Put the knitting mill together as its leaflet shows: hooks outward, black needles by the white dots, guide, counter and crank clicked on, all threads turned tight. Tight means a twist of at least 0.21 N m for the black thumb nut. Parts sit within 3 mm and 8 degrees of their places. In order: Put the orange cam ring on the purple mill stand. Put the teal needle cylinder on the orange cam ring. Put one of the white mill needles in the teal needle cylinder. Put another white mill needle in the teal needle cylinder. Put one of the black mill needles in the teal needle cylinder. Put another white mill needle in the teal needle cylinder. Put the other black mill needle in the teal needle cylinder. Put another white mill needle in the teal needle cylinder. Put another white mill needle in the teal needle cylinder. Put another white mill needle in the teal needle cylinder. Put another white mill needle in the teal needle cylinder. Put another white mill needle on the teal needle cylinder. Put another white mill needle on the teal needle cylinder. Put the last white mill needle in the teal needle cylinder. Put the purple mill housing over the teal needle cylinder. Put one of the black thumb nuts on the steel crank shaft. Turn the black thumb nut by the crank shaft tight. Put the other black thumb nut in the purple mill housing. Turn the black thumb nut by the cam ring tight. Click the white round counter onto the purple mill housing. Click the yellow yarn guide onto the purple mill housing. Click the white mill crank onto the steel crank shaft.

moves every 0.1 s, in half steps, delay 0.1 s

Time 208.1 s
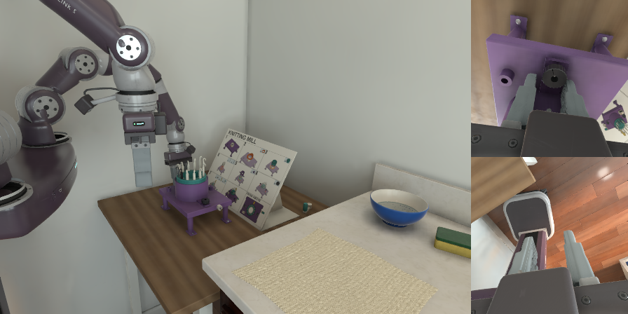C519 R457559387499600500527500404037e398464381 L447627537509599486581501558034e414511519

L469500554500496500500
L470498541501472498500
L484498509501444498500
L503498481502432501500
L519496469502436501500
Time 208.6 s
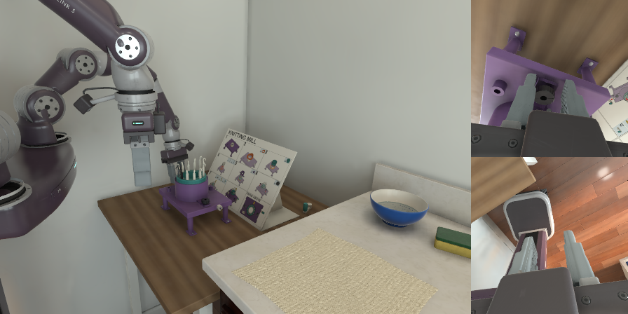C519 R456559387500600500527500404037e399464381 L442627543513598488562501579034e410511523

L515496476500460500500
hold
hold
L498498499
L498498499500500500466
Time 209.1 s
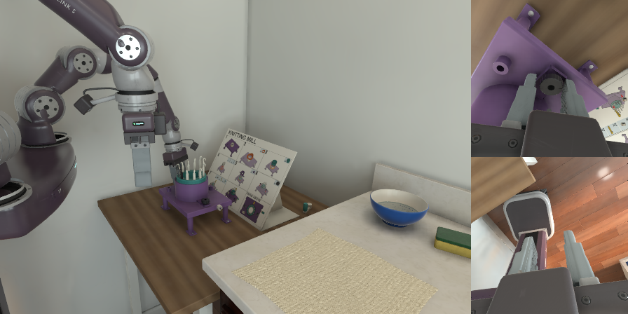C519 R457559387500600500527500404037e398464381 L445627540515599492541501591034e412509520

hold
L498498495500500500500
L498498495
L498498495500502500500
L498498495500516500500
L497500496500530500500
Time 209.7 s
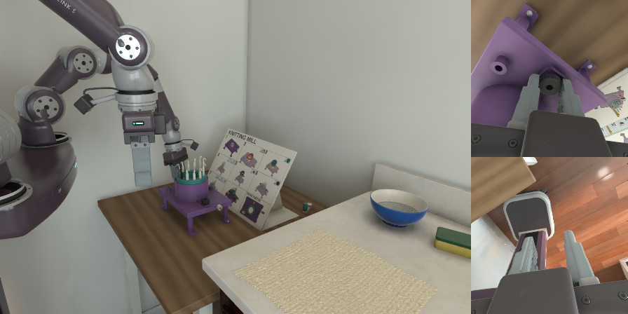C519 R456559387500600500527500404037e398464381 L445627540515599492541501591026e412509520

L497500496500542500500
L496500495500552500500
L495500497500556500500
L495500497500556500500
L495500497500556500500
